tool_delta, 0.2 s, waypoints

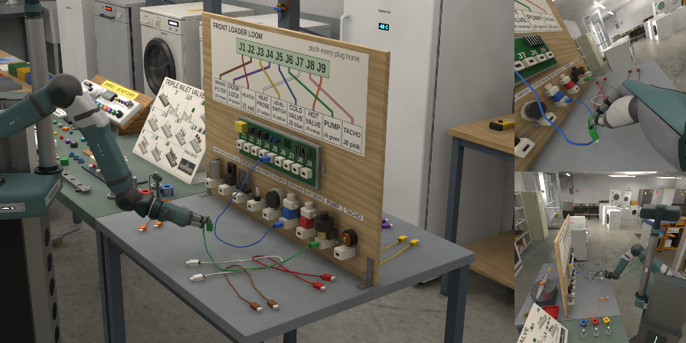R -156 898 2132, 77 41 49, 52 2 -85, 0, tips 13 43 125, 18 51 125, 6 45 64. Base. Camera 995, 0 33 94, 100 1 0

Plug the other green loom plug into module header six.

R481501507500500500500t503510497i501490496m500500500
